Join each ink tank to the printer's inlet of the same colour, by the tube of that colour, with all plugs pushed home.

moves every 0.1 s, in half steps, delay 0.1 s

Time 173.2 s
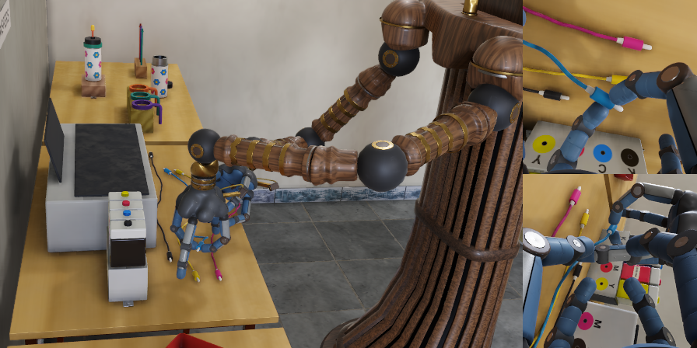C524 R487715647473528408427432501051t500465679i536500679m500536679r464500679e557715801 L480722621500600500596500471009t500513663i616500676m500485663r384500677e578640586

R475524416t500505500i495500500m500495500r505500500e455484428
R480518429t500505500i495500500m500495500r505500500e464486437
R488512453t500505500i495500500m500495500r505500500e478490455
R494506477t500505500i494500500m500494500r506500500e488494474
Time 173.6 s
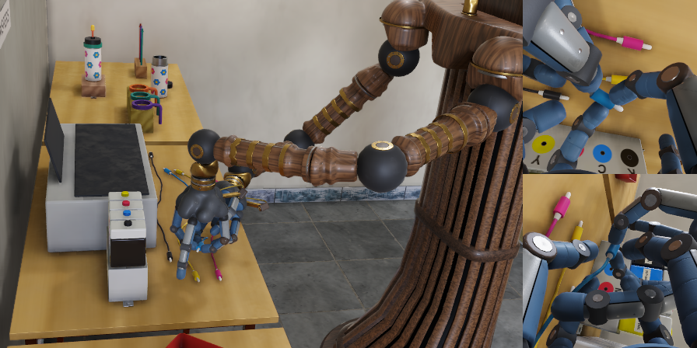C524 R483719631472528408427432501039t500471679i530500679m500530679r470500679e549712788 L480722621500600500596500471009t500513663i616500676m500485663r384500677e578640586

R496500494t500505500i494500500m500494500r506500500e495496488
R501498498t500505500i494500500m500494500r506500500e496496494
R502500501t500505500i494500499m500494499r506500499e496496496
R502500501t500505500i494500499m500494499r506500499e495496497
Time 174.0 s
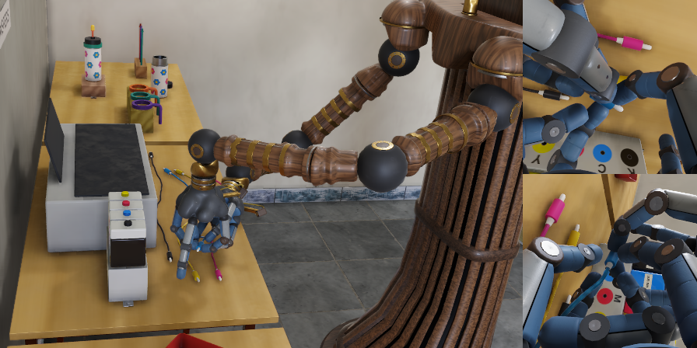C524 R482720629472528408427432502028t500477679i524500679m500524679r476500679e549712787 L480722621500600500596500471009t500513663i616500676m500485663r384500677e578640586

Rt500505500i494500500m500494500r506500500
R502498501t500505500
R503498499t500505500i495500500m500495500r505500500
Rt500505500i494500500m500494500r506500500
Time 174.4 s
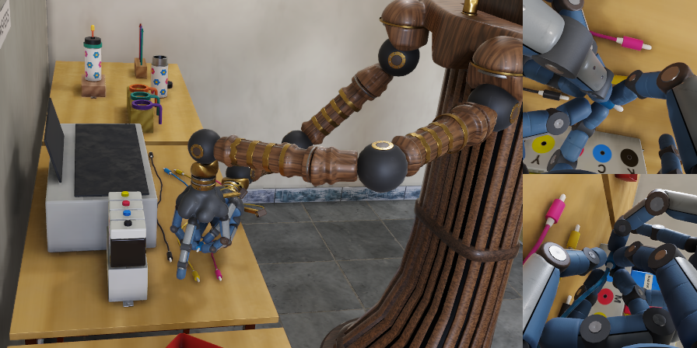C524 R482720629472528408427432502014t500483679i517500679m500517679r483500679e549712787 L480722621500600500596500471009t500513663i616500676m500485663r384500677e578640586

R500500500t500505500i494500500m500494500r506500500
Rt500505500i494500500m500494500r506500500
R502498501t500505500i499500499m500499499r502500499
Rt500504498i492500496m500493496r508500496
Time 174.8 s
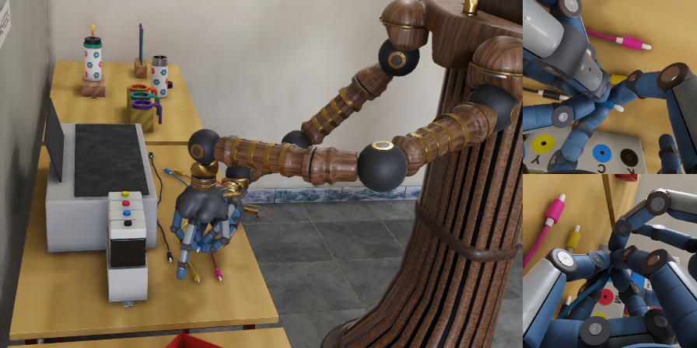C524 R482720629472528408427432502006t500488680i514500680m500514680r486500681e549712786 L480722621500600500596500471009t500513663i616500676m500485663r384500677e578640586

Rt500509495i485500492m500485492r515500492
Rt500512492i480500489m500480489r520500489
Rt500510494i484500491m500484491r516500491 Lt500496497m500507496
Rt500511494i482500490m500483491r517500490 L502498501t500499499m500502499
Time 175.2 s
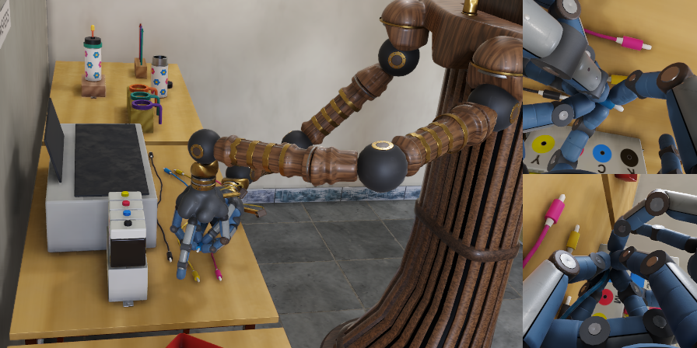C524 R482720629472528408427432502003t500489679i513500680m500512679r488501680e549712786 L480722621500600500596500471009t500513663i616500676m500485663r384500677e578640586

Rt500511493i481500489m500482489r519499489 Lt500501500m500499500
Rt500510494i483500490m500483490r517499490 L500496496m500499500
Rt500509495i485500492m500485492r515499492 L498492490t500502499m500498499
L496486480t500503499m500498499
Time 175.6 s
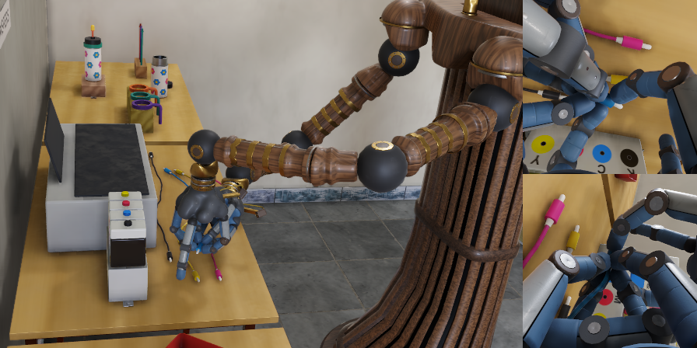C524 R482720629472528408427432502002t500489679i512500680m500511679r488501679e549712786 L480722620500600500596500471011t500514663i616500676m500483663r384500677e578640586

L494478472t500508500i513500493m500493500r486500493
L492460467i517500491m500495500r480500488
L491442464i522500487r479500487e495468502
L493428461t500502500i517500489r483500487e498460499
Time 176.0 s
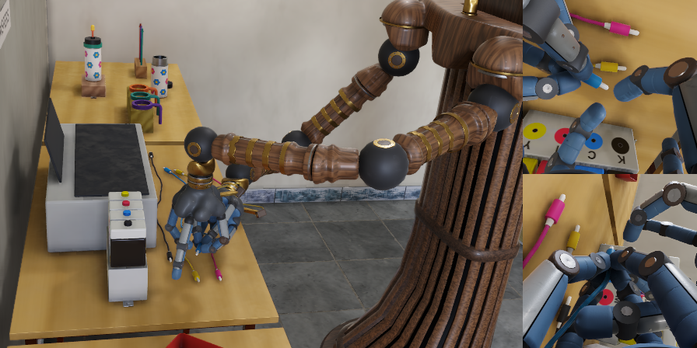C524 R482720629472528408427432502002t500489679i512499680m500511680r488501680e549712786 L478716613500600500596500471024t500522663i629500670m500478663r370500670e579635585

L498424459499502502500i513500490r488500491e500462496
R501498498500504500500 L509438451500506500500i508500494r492500494
R500498496500508500500 L521454441500510500500
R496502489499516502500i484501491m500485491r516499491 L535474430500514500500i502500498r499500499
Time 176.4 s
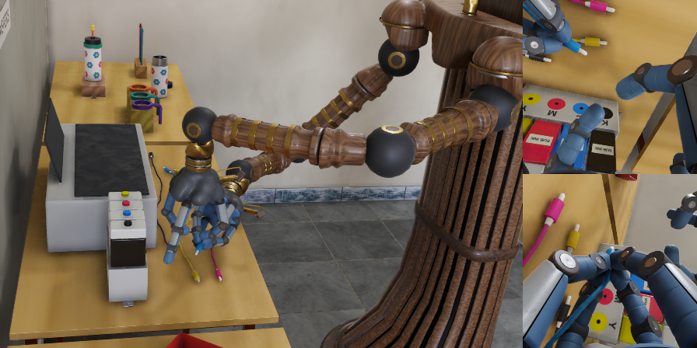C524 R481720628469528409427432504002t500489679i512499680m500511680r488501680e551714784 L479700601500600500594500466025t500523663i645500658m500478663r355500659e583628580

R492502485499524502500i485501491m500486491r515499491 L543488423498518499500e539496468
R491502482499530502500t500511494i483501490m500484490r517499490e532522463 L547494421500520500500r498500498e539494466
R487504482497534501500t500512493i481501488m500482489r518499489e564538427 L549492421500518500500i501500499e540496469
R482502482497536501500t500513492i479501487m500481488r520499488e558534442 L547494421498518499500r497500497e539502471
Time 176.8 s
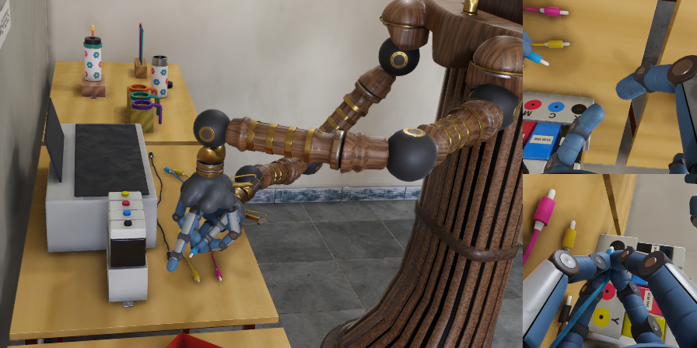C524 R478720624452526417430431519002t500489679i512500680m500511679r488501679e562721773 L489699583500600500588500453025t500523663i645500658m500478663r356500660e594627571

R488514483500538500500e567530415 L546492422498518499500e538500474
R482504482499538502500 L542494429500516500500e533500479
R488512480499538502500t500512493 L536494442500514500500
R485508481499540502500 L527496460498510499500
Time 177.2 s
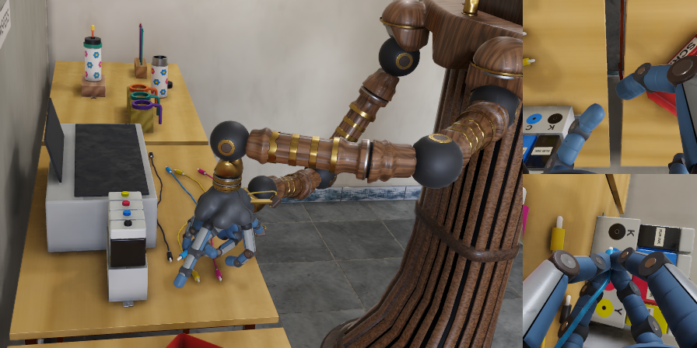C524 R474723620432526432437431536002t500490679i511500680m500511679r489501679e572725757 L498698566500600501581501442025t500523663i646500657m500478663r356500660e603626565

R485506481499538502500 L515496479498506499500
R485502481499536502500 L505496494
R486502479499536502500 L502496501
R485502477496536503500
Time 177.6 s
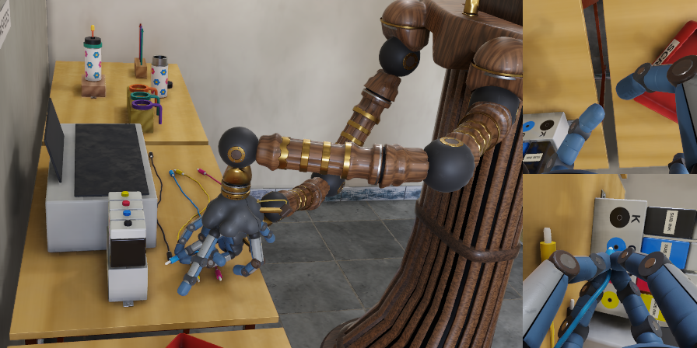C524 R470724617418526450448431550002t500490679i511500680m500511679r489501679e572722743 L500698563500600500580500440025t500523663i646500657m500478663r356500660e605626564

R487500478496536503500
R488500480499532502500
R490500484500526500500
R492498489500520500500t500510494i483500490m500483490r517499490
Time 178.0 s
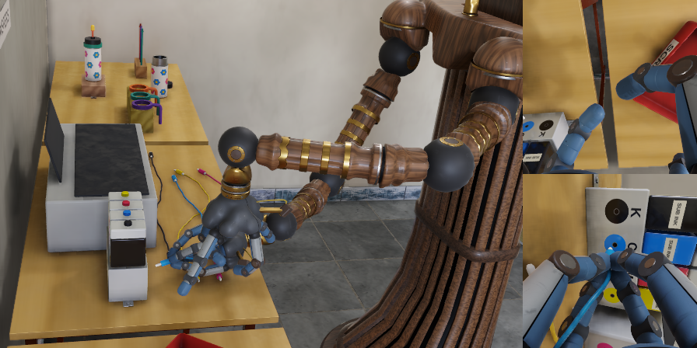C524 R466726612407524471463431562002t500490679i511500679m500511679r489501679e569714729 L500698563500600500580500440025t500523663i646500657m500478663r356500660e605626564

R496496496500512500500t500509495i485500491m500485491r515499491
Ri486500492m500486492r514499492
hold
hold
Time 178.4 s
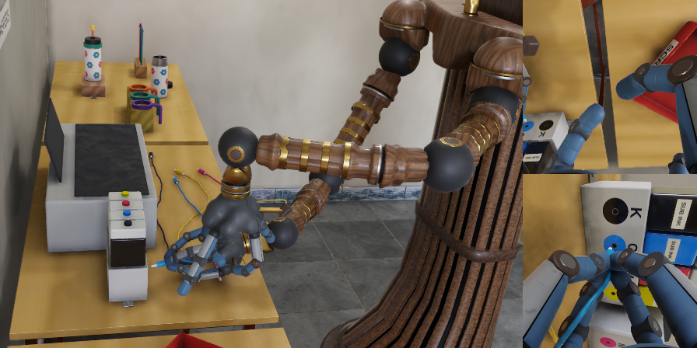C524 R465726611405524478468431565002t500489679i511499680m500511680r489501679e569711725 L500698563500600500580500440025t500523663i646500657m500478663r356500660e605626564

R502498501
hold
L502498505
hold
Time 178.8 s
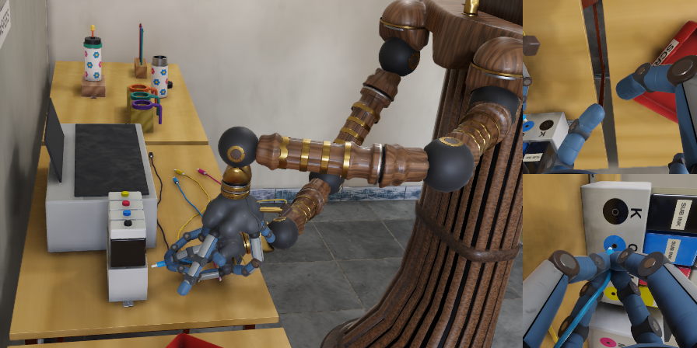C524 R465726611405524478467431565002t500489679i511499680m500511680r489501679e569711724 L500698563500600500580500440025t500523663i646500657m500478663r356500660e605626564

hold
hold
R496496503
R491496504
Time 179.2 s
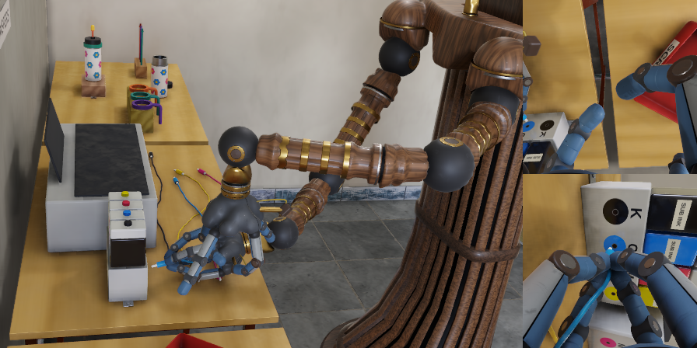C524 R464726611405524478467431565002t500489679i511499680m500511680r489501679e568711724 L500698563500600500580500440025t500523663i646500657m500478663r356500660e605626564

R488494505
R487494504
R486496502
R487498498
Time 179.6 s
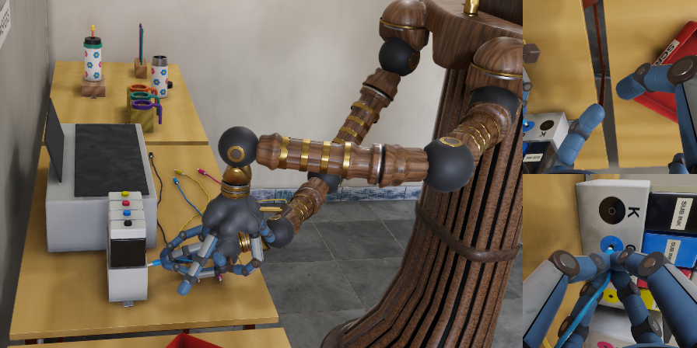C524 R461725611405524478467431565002t500489679i511499680m500511680r489501679e567710724 L500698563500600500580500440025t500523663i646500657m500478663r356500660e605626564

R492500498
R496506500t500508495i487501492m500487492r513499492
R494510499t500505497i491500495m500491495r509499495
R489510499
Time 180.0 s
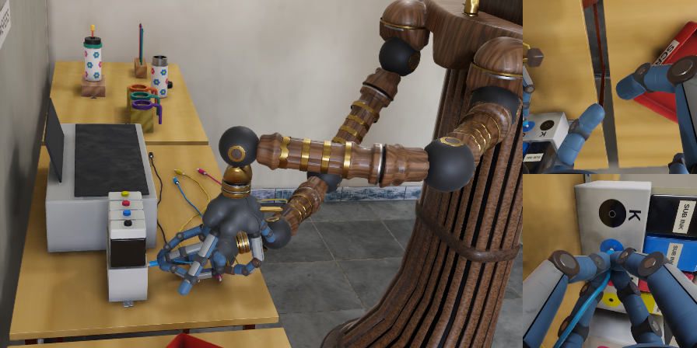C524 R460726610405524478468431565003t500489679i511499680m500511679r488500679e567709723 L500697563500600500580500440025t500523663i646500657m500478663r356500660e605626564

R484508501
R479506503
R481502502
R480502504
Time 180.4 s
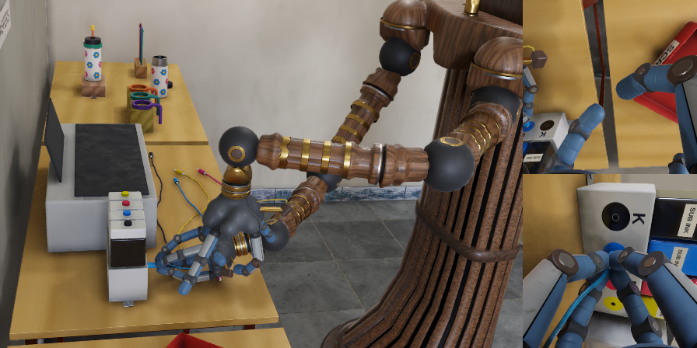C524 R459727609405524478468431565003t500487680i511498679m500510679r488499680e566708722 L500697563500600500580500440025t500523663i646500657m500478663r356500660e605626564

R480502504
hold
hold
R479502507
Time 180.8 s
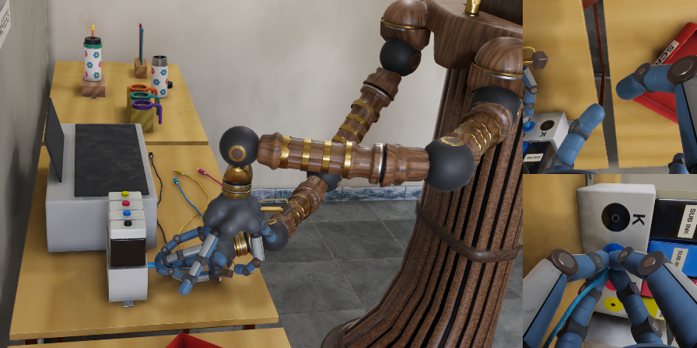C524 R459727609405524478467431565003t500487680i511498679m500510678r488499680e566707722 L500697563500600500580500440025t500523663i646500657m500478663r356500660e605627565

L499498502
R476502508
R474502507
R475502505
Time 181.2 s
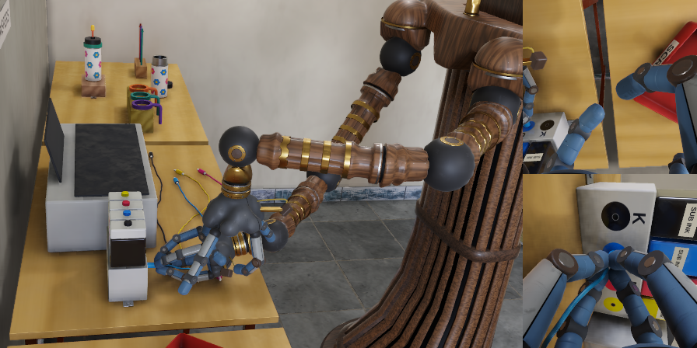C524 R458727610405524478467431565003t500487680i511498679m500510678r488499680e565707722 L500697563500600500580500440025t500523663i646500657m500478663r356500660e604626565

R481502506
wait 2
R483502507i491502495
R487502507
R494502508
R497502510t500507497i492502496m500494497r509501496
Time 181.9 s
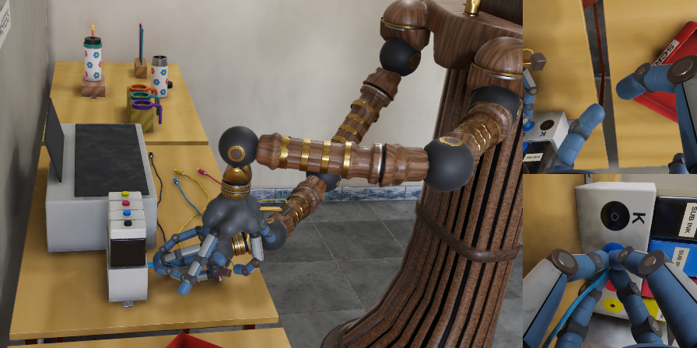C524 R458727610406524477467431565003t500487680i512498679m500510678r488499680e566708722 L500698563500600500580500440025t500523663i646500657m500478663r356500660e604626565

R502502510t500506497i493502496m499495497r507501496
R504502511i494502497m499496498r506500497
Rt500505497
Rt500504498r505500498
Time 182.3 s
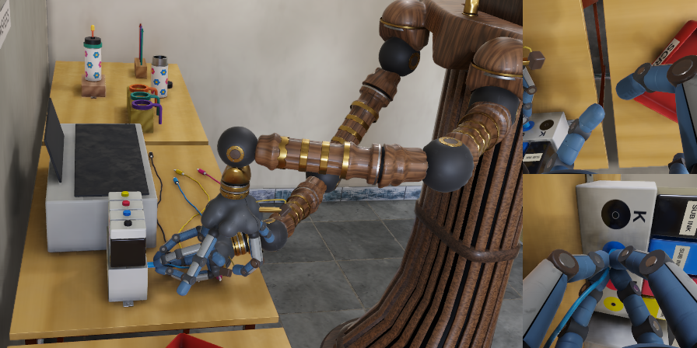C524 R458727610405524478467431565004t500487680i513499680m501511679r488500680e566708723 L500698563500600500580500440025t500523663i646500657m500478663r356500660e605626564

Ri494501498m499497499
hold
Rt500504498i495501498r504500498
Rt500493500i507501500m499509501r492500500
R504500506t500475501i524501501m499530502r476500501
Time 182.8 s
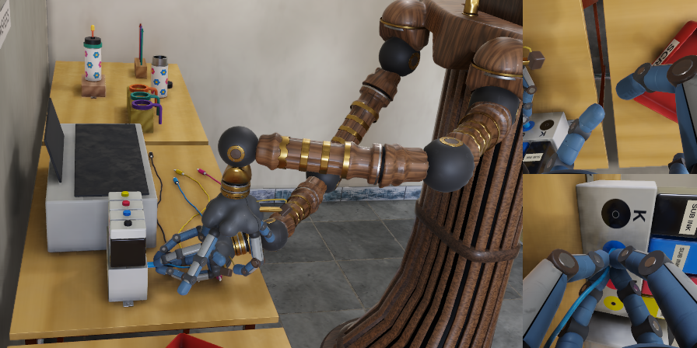C524 R458727611405524478467431565011t500483680i516499680m501514679r486500680e566708723 L500697563500600500580500440025t500523663i646500657m500478663r356500660e605626564

R507498508t500462500i541501499m499547503r460500500
R511494505t500465500i535501499m500533499r468500499
R511490505t500479498i525501498m500523498r474500499
R515490505t500488498m500509497r487500499
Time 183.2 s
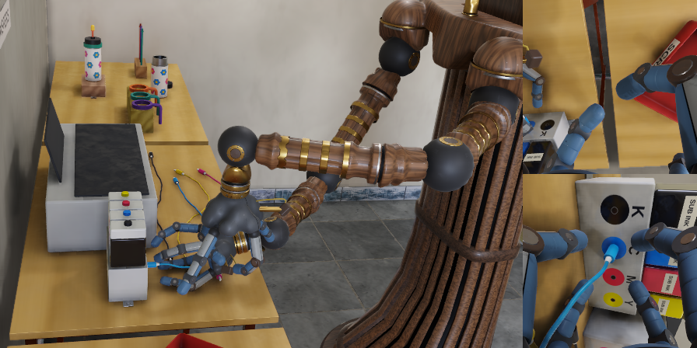C524 R460726612406524478467432565084t500447680i552500679m500551680r451500679e567709724 L500697563500600500580500440025t500523663i646500657m500478663r356500660e605626564

R523478507t500493498
R531462509
R536452518500496500500t500500499 L500500509500496500500
R539450529500490500500t500502500r499500500e510524538 L497504519497492501500
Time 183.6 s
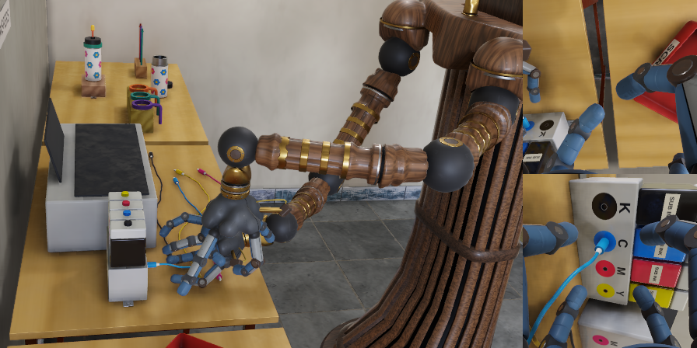C524 R467718614406525475465431564096t500441678i557500679m500557679r444500679e570713727 L500698564500600500581500442025t500523663i646500657m500478663r356500660e605627564

R538460544500482500500e516538562 L493510532496484500500
R535472556500474500500t500502501 L488514541496474500500
R529482566500468500500 L486522549496468500500
R528488570500464500500 L484524555493464501500e470510519
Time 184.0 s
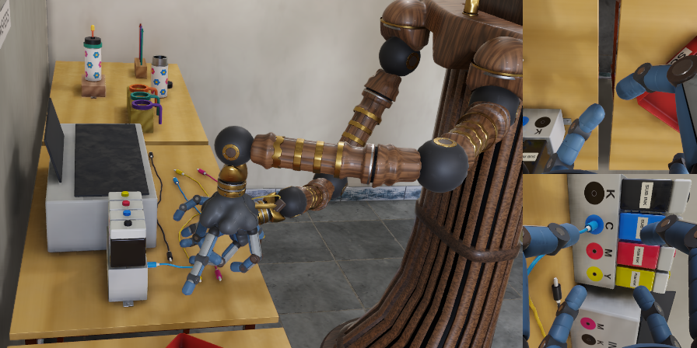C524 R474713624412526459454431556094t500443679i557500679m500557679r443500679e576724745 L497702571500600497590498457025t500523663i646500657m500478663r356500660e601628566

R529490571501462503500 L484526559493464501500e467508521
R528490573499462502500 L485524557496464500500e463512524
R528490570500462500500 L484524555496466500500
R528490565500464500500 L485522553493466501500
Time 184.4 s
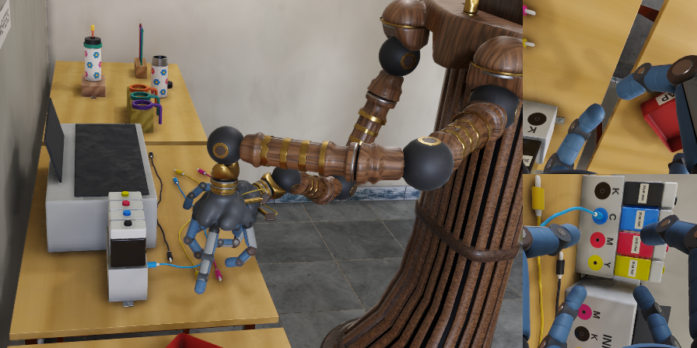C524 R481711638427526436440431540094t500444679i557500679m500557679r443500679e588732762 L493708583502600492599497484025t500523663i646500657m500478663r356500660e595630571

R531490563500464500500 L485522553495466502500
R536488561501464498500 L486522551495468502500
R541486561501464498500 L485524553494466499500e461512534
R545486561499462497500 L483526556494464499500e455514540
